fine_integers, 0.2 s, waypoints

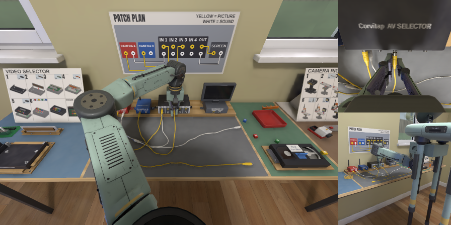R 802 -29 70, 1 0 -100, 0 -100 0, 11. Base. Head 0 41. Camera 240 0 551, 76 0 -65, 0 -100 0
80201,-2894,7040,-31404,-74,-95,1075,0,0,0,-2,7144

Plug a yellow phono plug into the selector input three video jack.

80701,-2894,7040,-31396,-201,-100,0,-8,-33,-1,-4,7143
